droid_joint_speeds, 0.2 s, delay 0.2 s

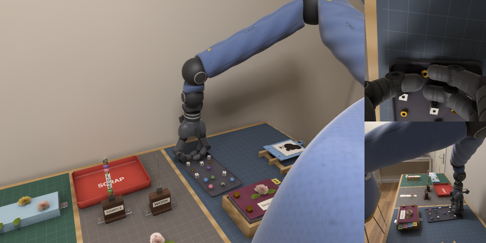R joints 115 26 -125 112 -60 12 -97, 705 -102 8, 0 1 -100, -2 -100 -1, 2, tips 0 -14 158, 15 12 161, -15 8 159. Torso joints 599. Camera -28 330 609, 78 -42 -46, -48 -88 -1

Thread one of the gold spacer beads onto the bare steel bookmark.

[0.05, 0.02, 0.02, 0.01, -0.03, 0.05, -0.01, 1.00, 0.000, 0.000, 0.000, 0.000, 0.000, 0.000, 0.000, 0.000, 0.000, 0.000]
